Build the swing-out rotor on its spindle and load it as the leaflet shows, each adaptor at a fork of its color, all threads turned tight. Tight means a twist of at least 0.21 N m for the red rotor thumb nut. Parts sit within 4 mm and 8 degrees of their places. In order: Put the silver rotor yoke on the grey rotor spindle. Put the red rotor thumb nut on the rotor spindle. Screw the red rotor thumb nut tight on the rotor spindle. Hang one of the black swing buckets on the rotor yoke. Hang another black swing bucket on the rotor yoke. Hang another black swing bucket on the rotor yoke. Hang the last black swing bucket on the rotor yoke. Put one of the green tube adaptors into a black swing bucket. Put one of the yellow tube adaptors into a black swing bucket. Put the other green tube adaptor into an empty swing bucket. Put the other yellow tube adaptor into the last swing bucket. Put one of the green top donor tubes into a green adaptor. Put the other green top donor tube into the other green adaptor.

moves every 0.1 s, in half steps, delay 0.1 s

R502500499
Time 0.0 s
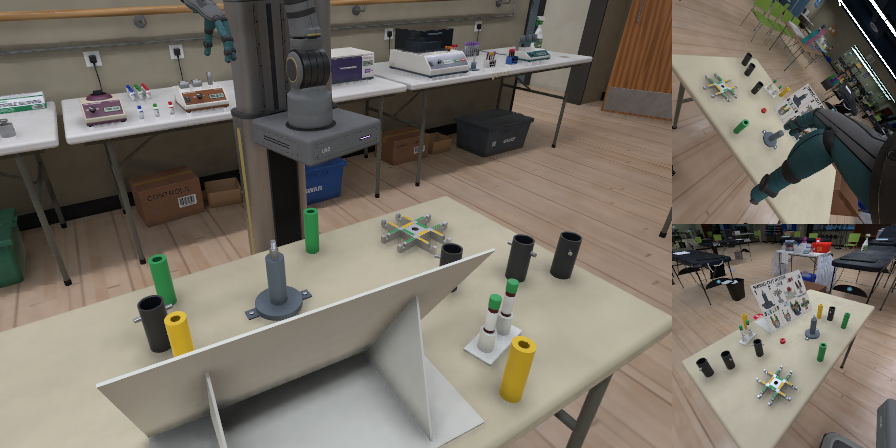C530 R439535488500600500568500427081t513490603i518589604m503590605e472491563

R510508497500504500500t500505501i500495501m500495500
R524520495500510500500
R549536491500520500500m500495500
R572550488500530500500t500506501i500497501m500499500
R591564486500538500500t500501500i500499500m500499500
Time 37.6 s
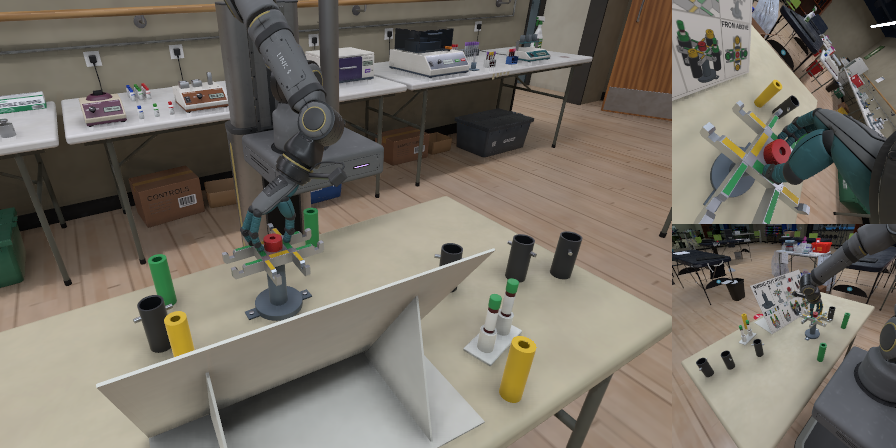C530 R472601410500600500414500450037t513514604i518564605m504564605e459507477

R500500500500454500500
R500500500499456498500
R499500498499464498500
R500498500500474500500
R500500500500486500500
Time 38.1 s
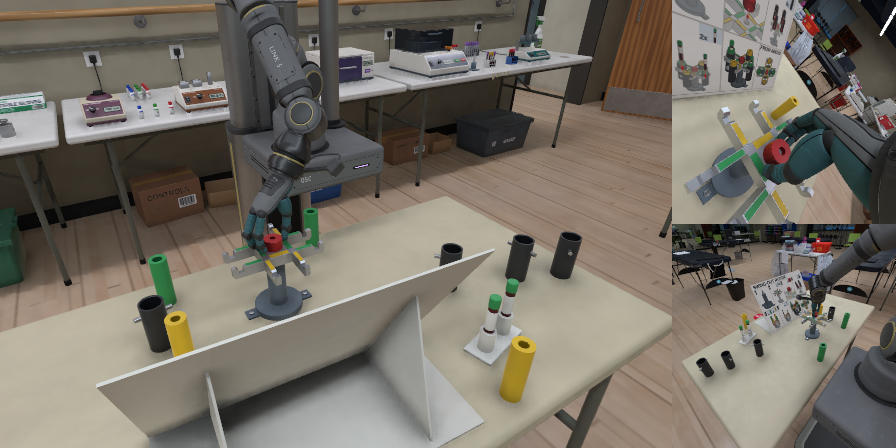C530 R472601410500600500435500424037t513514604i518564605m504564605e457503483

hold
hold
Rt500502500i500497500m500498500
Rt500504500i500495500m500496500
Rt500504500i500495500
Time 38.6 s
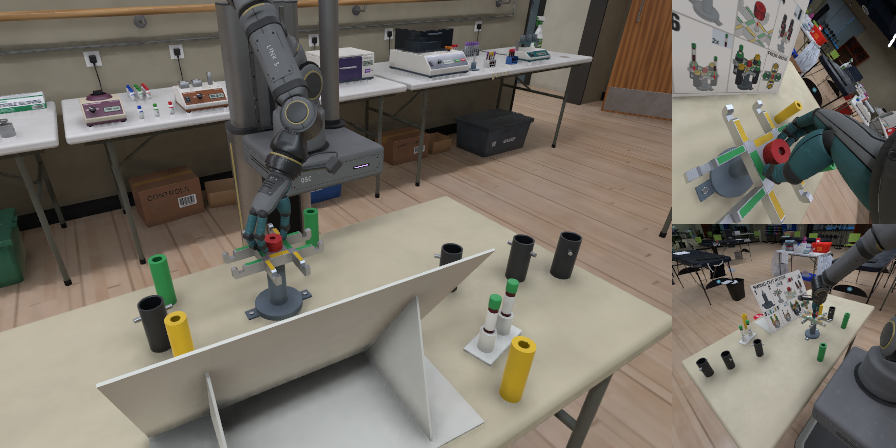C530 R472601410500600500440500420035t513515604i518563605m504563605e457503484

Rt500504500i500495500m500496500
Rt500504500i500495500m500496500
Rt500504500i500497500m500496501
Rt500499500i500501500m500496501
Rt500501500i500498500m500501500
Rt501512498i500491498m500498499
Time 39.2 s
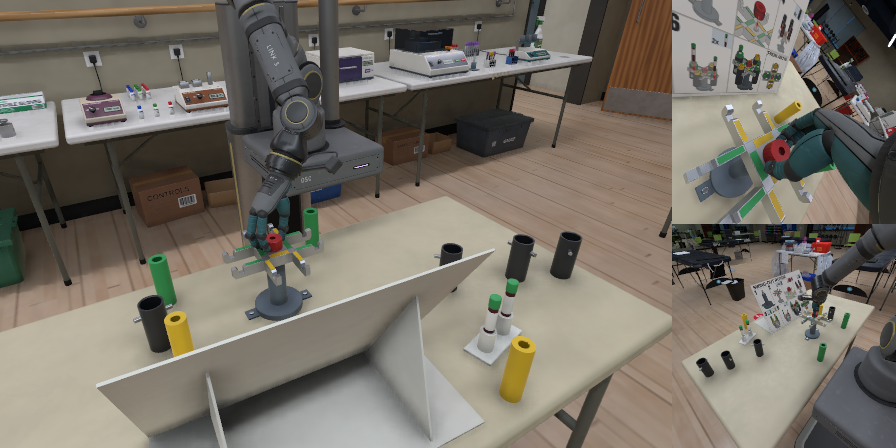C530 R472601410500600499439500420027t513518605i518559606m504557606e457503484

Rt502521494i500485496m500495497
Rt502522493i499485495m500493497
Rt502522493i499484495m500493498
hold
Rt502522493i499483495
hold
Rt502523492i499483494m501493497
Rt503524492i500482494
R502500499500508500500t503525491
R502500499500520500500
R501500497500532500500t503528489i498480492m500492497
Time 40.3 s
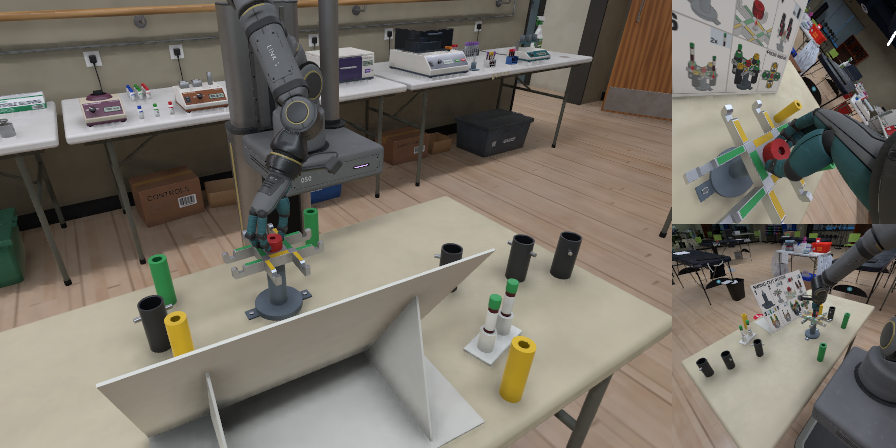C530 R472601410500600499438500422023t513521604i519557606m504556605e457503484

R501500497500540500500t504529489i498479492m500491497
R499500498500542500500
R500498500500544500500
R500498500500544500500e503518474
R500500500502544499500t510529489i499481493
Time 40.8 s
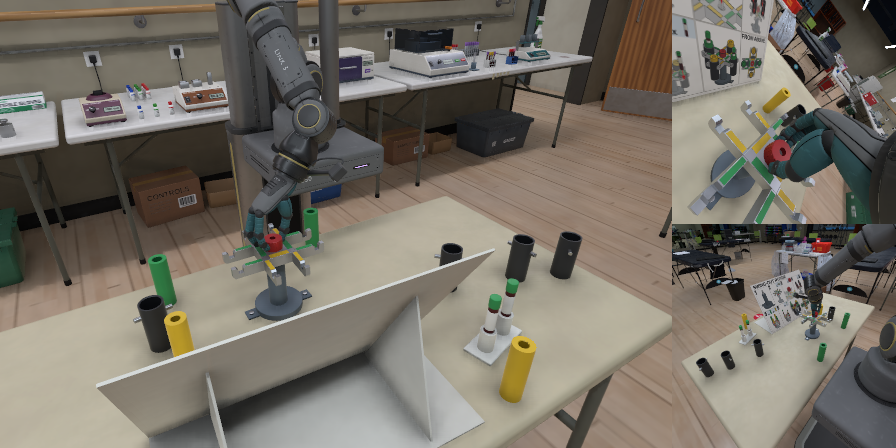C530 R472601409500600499418500442022t508521604i518556605m504556605e459505480

R498500501502544499500
R498498501500544500500
R500500500500544500500t512529488m500490496
R500498500500544500500
R500498500500538500500t514529488
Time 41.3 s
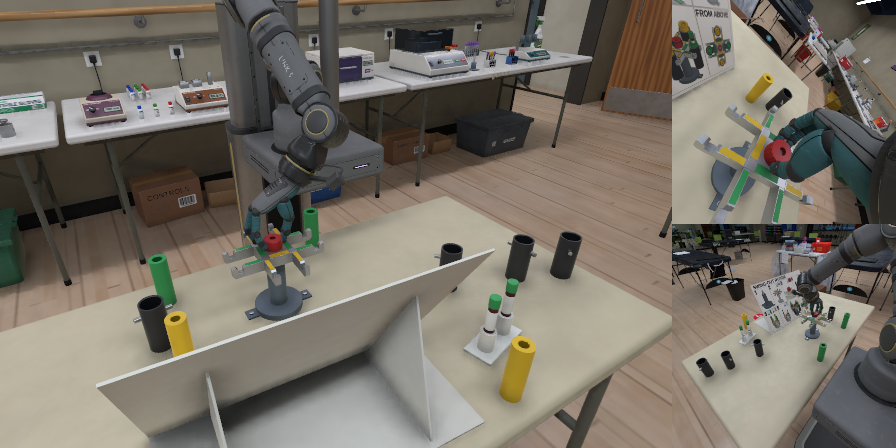C530 R472601409500600499405500467021t506522604i520555605m504556605e460509474

R500498500500530500500
R500498500500522500500t516529488i496481492
R500498500502518499500
R500498500502516499500t518529488
R501500502500496500500
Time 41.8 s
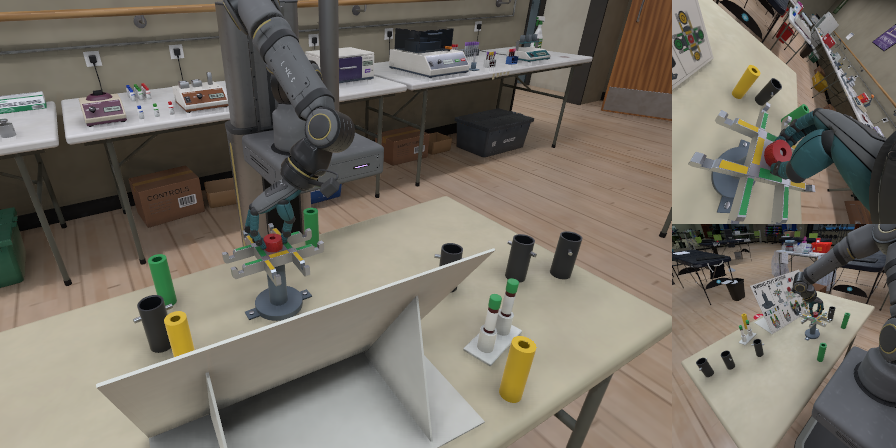C530 R472601409500600499401500488022t505522604i518555605m504557605e462512471

Rt519530487i499481493
R501498502
hold
Rt519530487i498480492
Rt512517495i499488496m500494498
R500498500t501502500i500499500m500499500
Rt500499500i500501500m500501500
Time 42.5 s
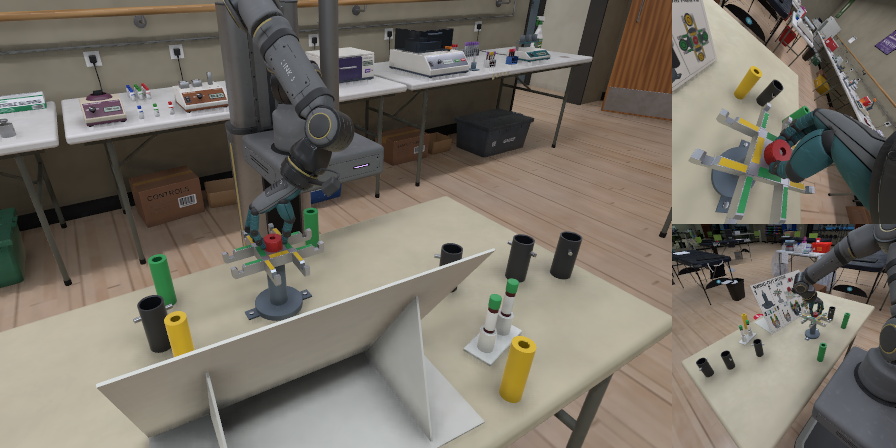C530 R472601409500600499401500484023t507521604i518556605m503557605e462511471

Rt501499500i500502500m500502500
R500498500t501499500i500502500m500502500
Rt501498500i500502500m500502500
Rt503492500i499507500m500507500
Rt505489500i499510500m500511500
R500490500t504492500m500508500
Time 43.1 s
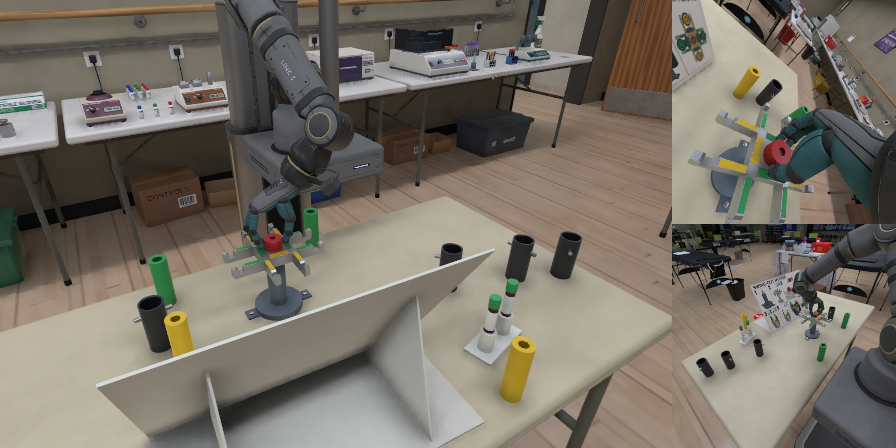C530 R472601409500600499401500485032t507517604i518561606m503561605e462511471

R500472500t503497501m500503500
R494456496t502499501i500502500m500501500
R478450487500496500500t501497500i500504500m500504500
R453460474500494500500e482490518
R424478460500488500500e470502511
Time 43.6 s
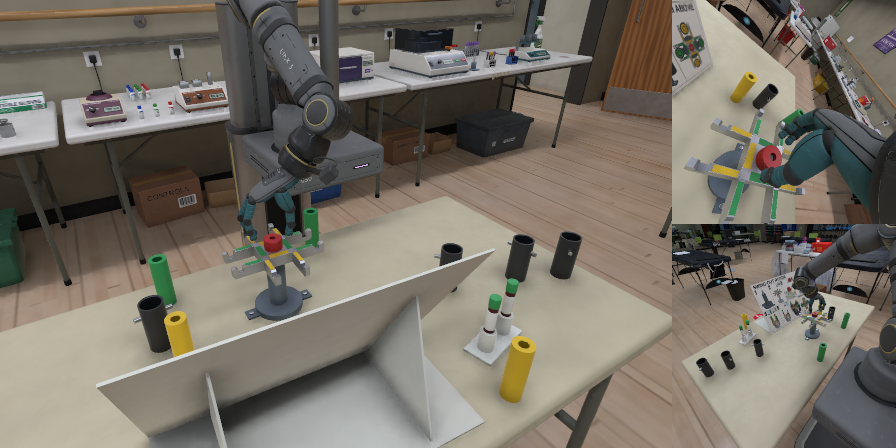C530 R471595409500600499401500485049t512509605i518570606m503570605e462509474

R401494449500486500500e461512502
R387502440500484500500t501499500e458520496
R381504437498482501500e458526492
R378506436498482501500e457532490
R379510438498482501500e457538486
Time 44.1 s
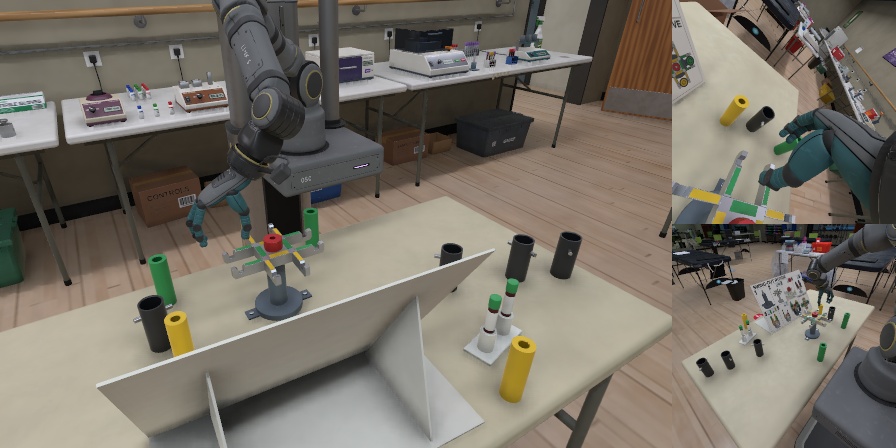C530 R452593398501600500403501475054t513506604i518572606m503573605e455511475

R382516438498482501500e457544481
R396532445498484501500e462550477
R418556456498488501500e469556473
R447568471498492501500
R472566485
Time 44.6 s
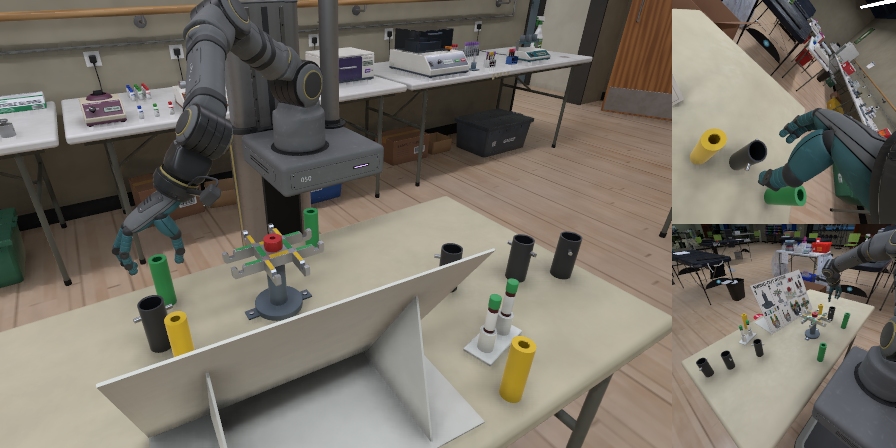C530 R428598386501600500407500464054t513506604i518572606m503573605e446520471

R489550492
hold
hold
hold
hold
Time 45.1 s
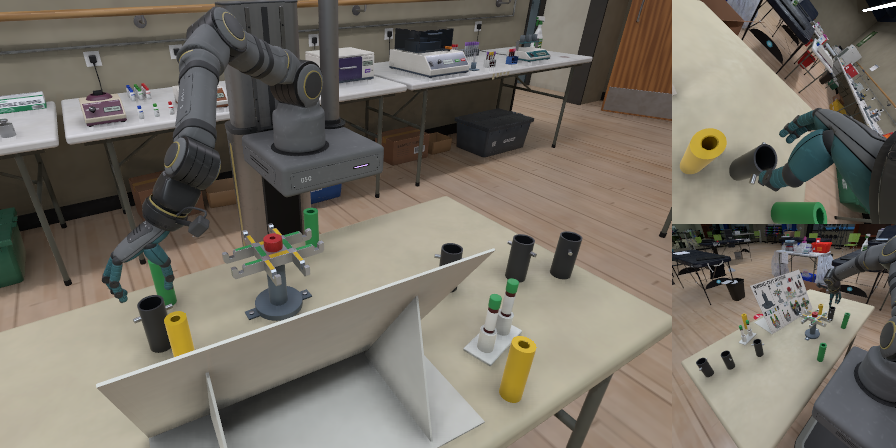C530 R425607384500600499407500462054t513506604i518572606m503573605e445526468

hold
R503518501503498501500
R504534500t500503500i500499500m500497500
R504544500t500506500i500497500m500495500
R502540499m500495500
R502528499t500505500i500496500m500495500
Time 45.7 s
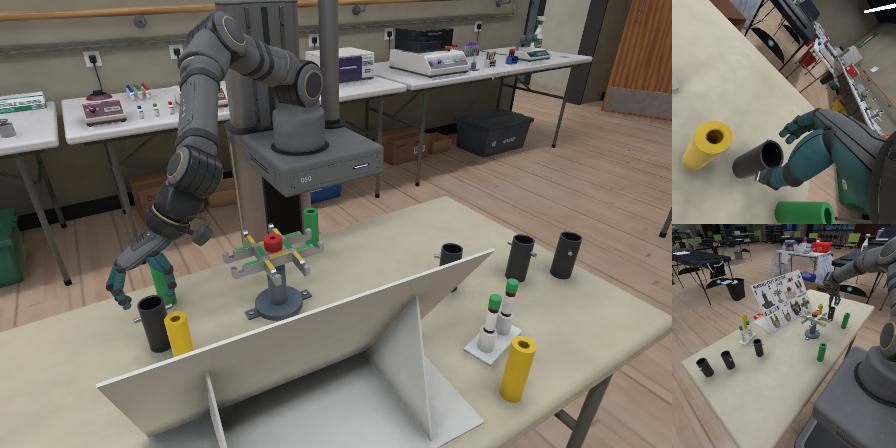C530 R425612384500600500408500462050t513508604i518571606m503570605e445528466

Rt500504500i500496500m500495500
Rt500504500i500496500m500495500
Rt500504500i500495500m500495500
Rt500504500i500495500m500495500
Rt500499500i500494500m500499500
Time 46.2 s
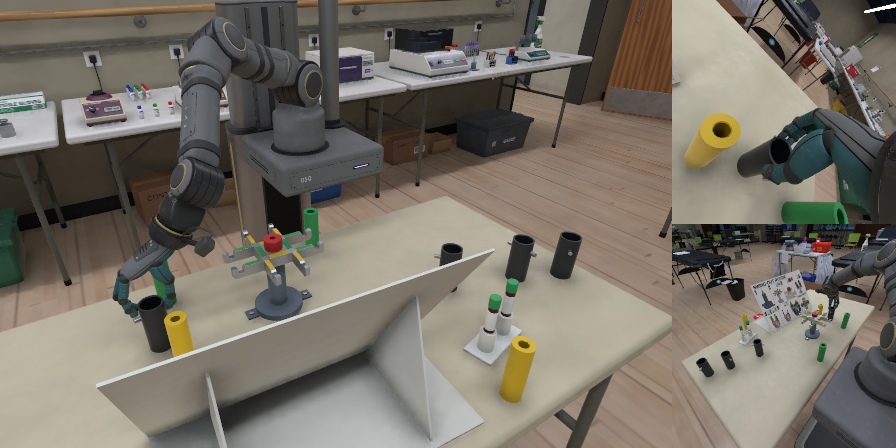C530 R425615384500600500408500462037t513514604i518565606m503563605e445530465

Rt500501500i500498500m500499500
R501496502t500508499i500495499m500498499
R503478501t501515497i500492498m500495498
R503454501t501513498i500493498m500496499
R510420502i499492498m500495499e500462522
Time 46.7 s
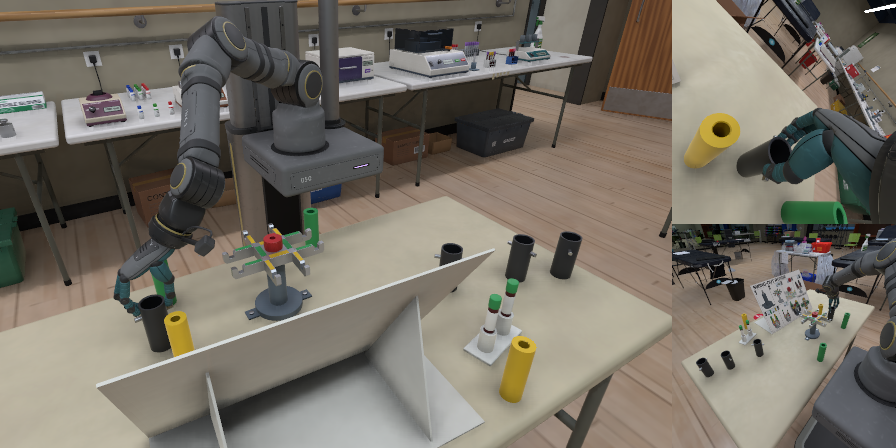C530 R425615384500600500408500462034t513515604i518562606m503561605e445530465

R520392504500502500500e505450529
R539376507500504500500t501514498i499491499e515442530
R559374511t501516497i500490498m501495499e528440529
R581384515502506499500t501517496i500489497m501494498e537444524
R600398517502508499500i500489497e543452519
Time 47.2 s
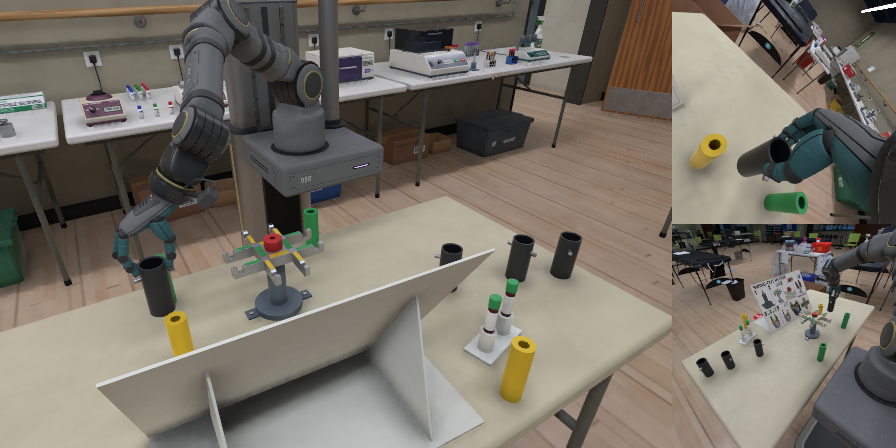C530 R429597385500600500407500463033t513516605i517562605m503561605e447519471

R615418520502510499500e548460512
R627432521500510500500t501517496e550468506
R635444524500510500500e552476501
R635450524500510500500e553484494
R633460525502510499500e553492489
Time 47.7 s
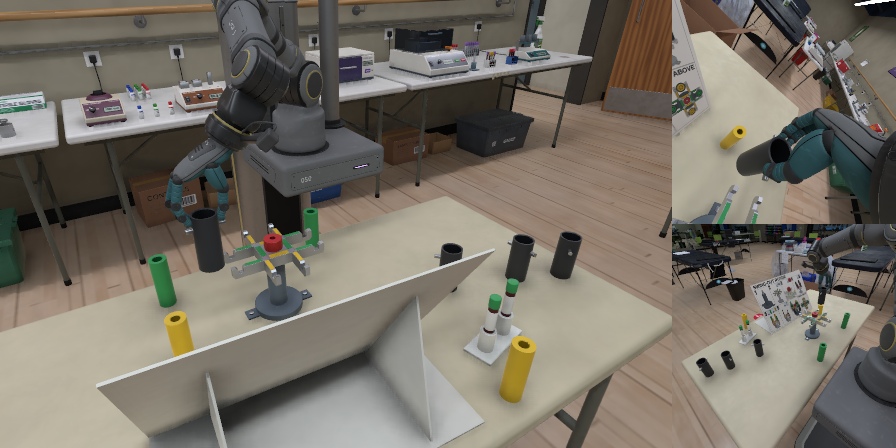C530 R454577390500600499405500469033t513516604i518562605m504561605e457511474

R625474522502510499500e550500484
R606506519502508499500e541508479
R579538514500506500500e528516475
R545554509500504500500
R521554503
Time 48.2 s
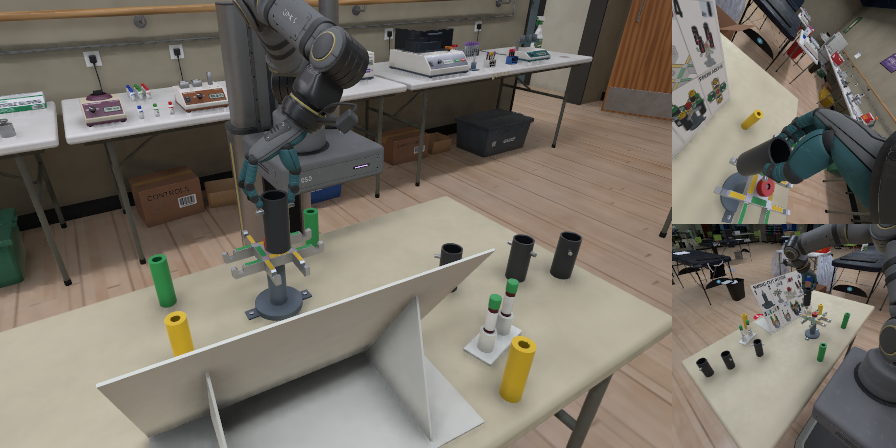C530 R478574394500600500403500475033t513516604i518561605m504561605e466511471

R507536501
hold
hold
hold
hold
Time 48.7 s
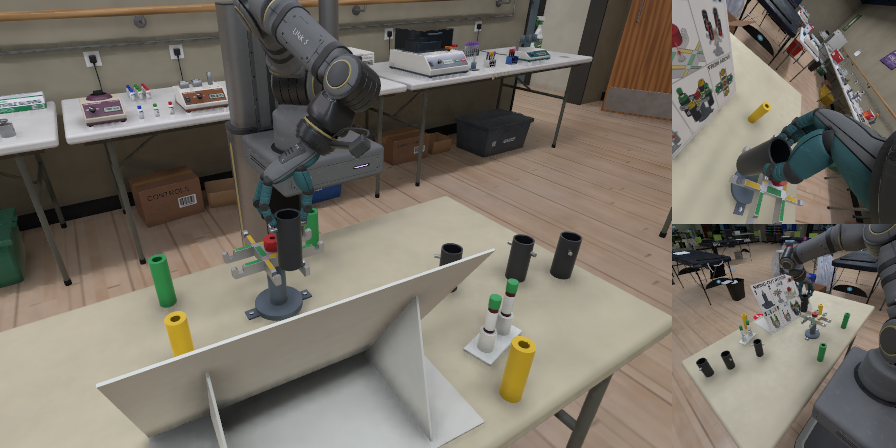C530 R481581395500600500403500476033t513516604i518561605m504561605e467513468

R497498499502502499500
R497500499
R496502500504504498500
hold
R496502500504504498500
R498504501t502517496i499490498
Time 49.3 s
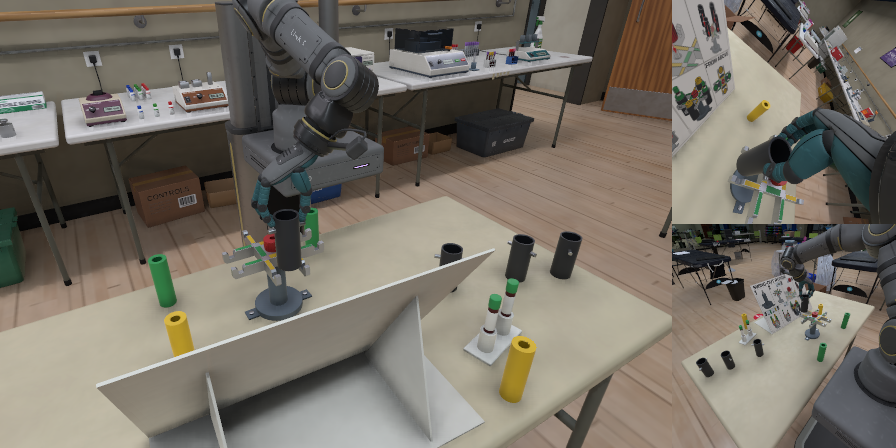C530 R481581395501600501402501478033t513516604i518561605m504561605e467513468

R498512501
R500522500
R500538500
R500554500
R500566500
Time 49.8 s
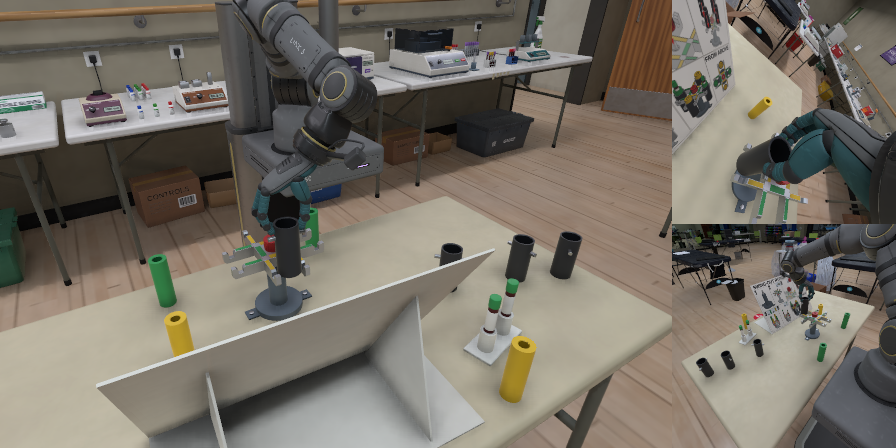C530 R480586395502600502402502479033t514516604i518562605m504561605e467515467

R500570500
R500560500e496528479
R500550500
R500538500
R500530500
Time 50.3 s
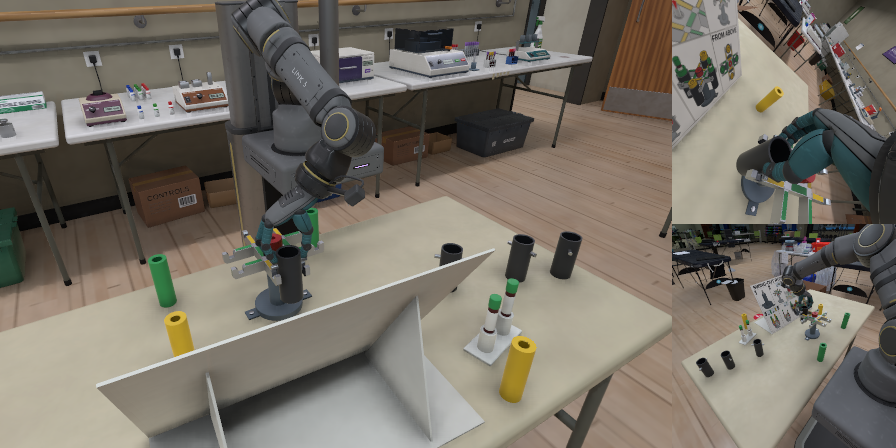C530 R480599395502600502402502479033t514516604i518562605m504561605e467520463

R500518500
hold
hold
hold
Rt500509498i500495499m500497499
Rt500501500i500499500m500499500
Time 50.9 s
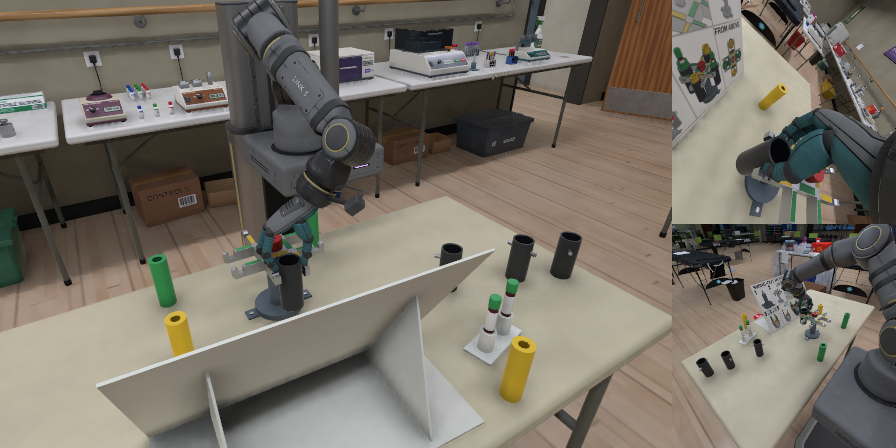C530 R480602395502600502402502479033t514516604i518562605m504561605e467522462

Rt500499500i500501500m500501500
R500498500t500499500i500502500m500502500
Rt500498500i500502500m500502500
R500496500t500498500i500503500m500503500
R500478500t500492500i500509500m500509500
R503458501m500509500
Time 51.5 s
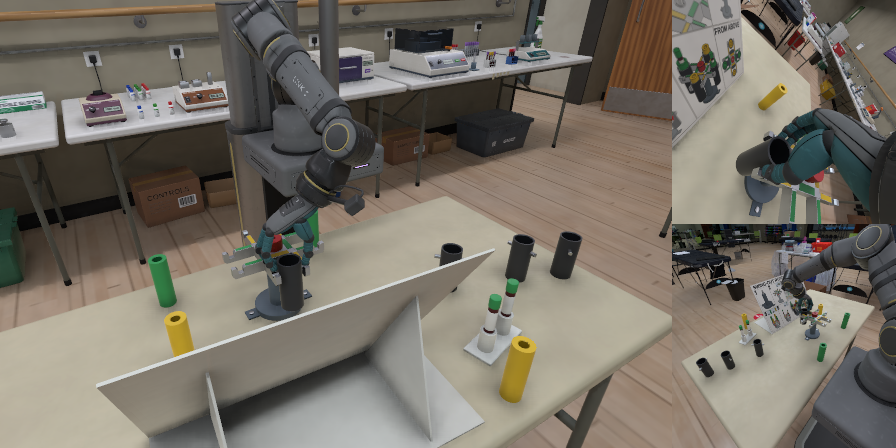C530 R480602395502600502402502479039t513513604i518565605m503563605e467521462

R513436504500496500500i500505500
R530426512500492500500t499498500
R561442523500484500500e515468521
R590468533500476500500e523478515
R613498542500470500500e530488507
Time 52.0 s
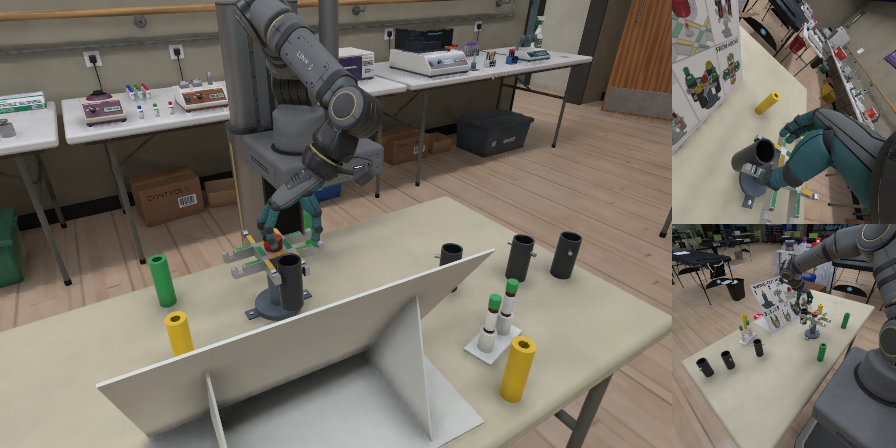C530 R485590396502600502403502475054t513506604i518572605m503572605e468516466

R623514545500466500500e538494501
R627520548498466501500e543500496
R629522547498464501500e547504495
R629524547497464499500e550510493
R629524547499464498500e555516493
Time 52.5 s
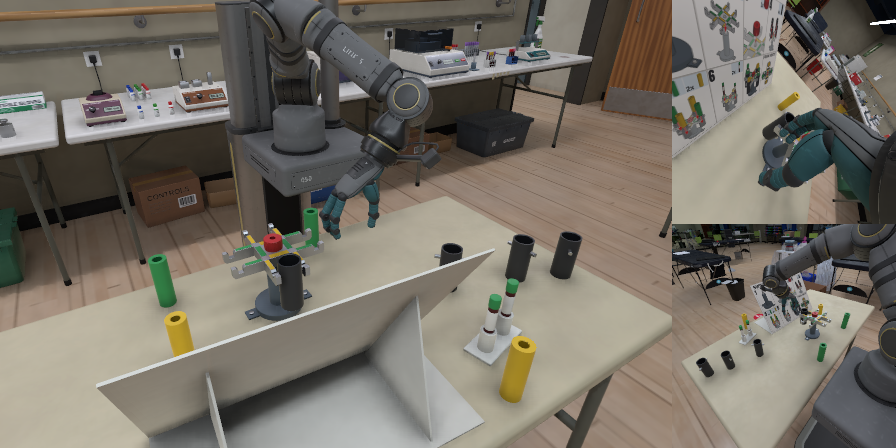C530 R507592405500600501411501455054t512506605i518572605m503572605e476514466

R630524549499464498500e559520493
R629522547500464500500e563524493
R630524549500464500500e566528494
R626524546498466501500e569532495
R611532543497470499500
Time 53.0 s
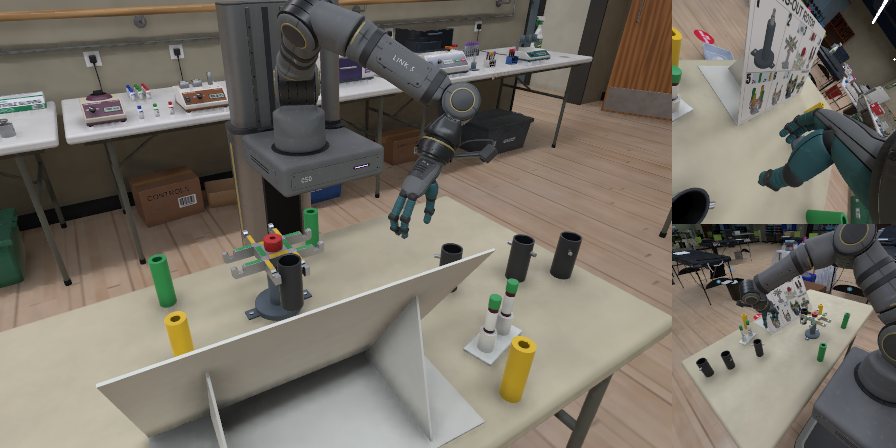C530 R537597416500600501427500432054t512506604i518572605m503572605e489519465

R590540533497476499500
R557548520499484498500
R530546510
R509530504
R501516502500498500500
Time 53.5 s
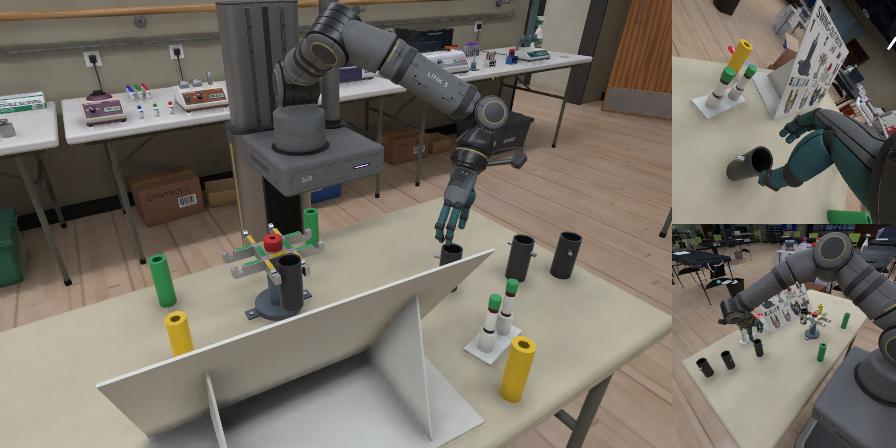C530 R555606422500600500439500421054t512506604i518572605m503572605e500526464

hold
hold
hold
R497514499
R497530499t500503500i500497500m500497500
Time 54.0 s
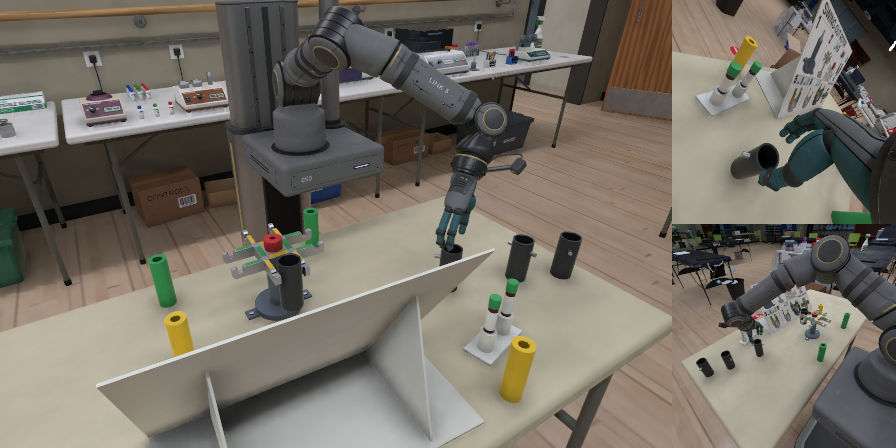C530 R555608423500600500440500420054t512506604i518572605m503572605e501526464

R497542499t500505500i500495500m500495500
R499540498t500505500i500495500m500495500
R497526499t500505500i500495500m500495500
Rt500504500i500495500m500495500
R498504501501500497500t500504500i500495500m500495500
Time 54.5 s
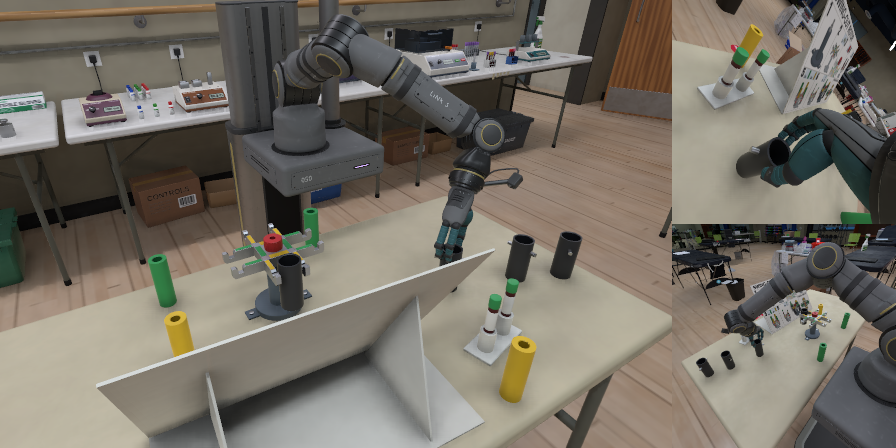C530 R555615422500600500440500420042t513511605i518566605m503566605e502530463

Rt500504500i500495500m500495500
Rt500504500i500495500m500495500
R500498500500500500500t500499500i499500500m500495500
Rt500504499i500498499m500499499
R499496498t501511498i500494499m500498499
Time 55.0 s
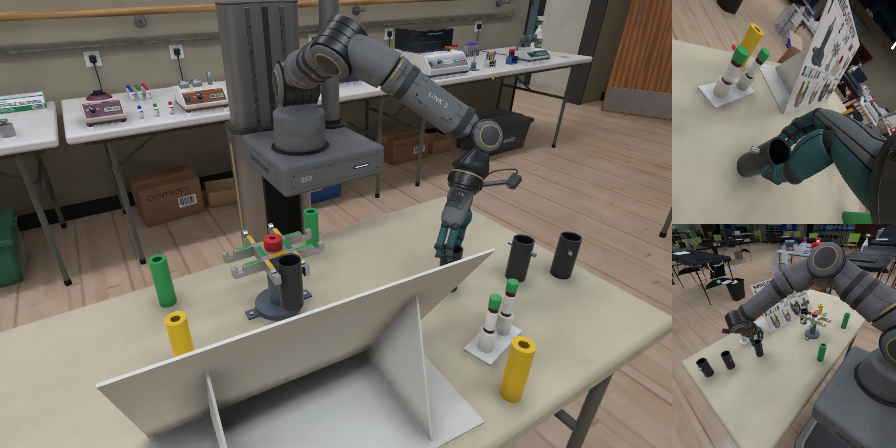C530 R555615423500600500440500420036t513513605i518562605m503560606e502530463

R499480498t501516497i500491498m500497498e493496499
R496456497m500496499e486482503
R490426498500502500500t501515498i499490498m500495499e478464509
R479400495500504500500t501515497e468448516
R462386492500508500500t501516497i499489498m500494499e457438522
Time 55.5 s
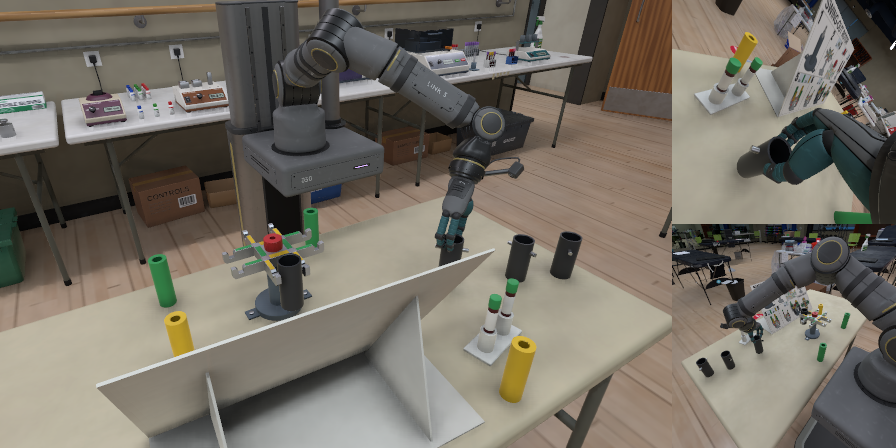C530 R554610422500600500439500420033t513515604i518561605m503561605e500527463

R445384488500514500500e448436526
R420396484500520500500e440438528
R402410480501524502500e436442528
R386430474501526502500e432448530
R377448472501528502500e435456531
